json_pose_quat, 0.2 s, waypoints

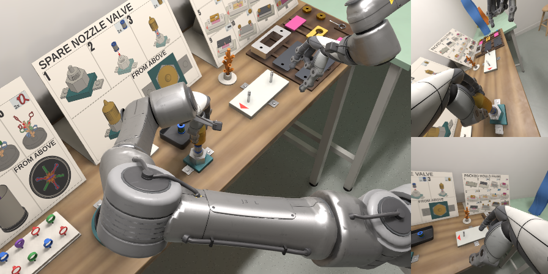R 535 14 1043, 18 43 -89, 93 -38 1, 38, tips 12 13 134, 16 88 135, 6 47 80, -11 43 71. L 562 282 971, 0 0 -100, -69 73 0, 28, tips 15 -28 134, 26 -72 135, 7 -73 135, -11 -47 60. Camera -91 665 1887, 53 -33 -78, -53 -85 0
{"right": {"position": [0.535, 0.014, 1.043], "rotation": [0.130, -0.805, -0.542, -0.201], "gripper": 0.038, "thumb": [0.012, 0.013, 0.134], "index": [0.016, 0.088, 0.135], "middle": [0.006, 0.047, 0.080], "ring": [-0.011, 0.043, 0.071]}, "left": {"position": [0.562, 0.282, 0.971], "rotation": [0.002, -0.370, 0.929, 0.000], "gripper": 0.028, "thumb": [0.015, -0.028, 0.134], "index": [0.026, -0.072, 0.135], "middle": [0.007, -0.073, 0.135], "ring": [-0.011, -0.047, 0.060]}}

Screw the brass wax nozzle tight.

{"right": {"position": [0.535, 0.014, 1.042], "gripper": 0.039, "thumb": [0.012, 0.012, 0.134], "ring": [-0.011, 0.043, 0.070]}, "left": {"position": [0.562, 0.282, 0.945], "gripper": 0.013, "thumb": [0.008, -0.070, 0.115], "index": [0.023, -0.051, 0.128], "middle": [0.006, -0.051, 0.125]}}
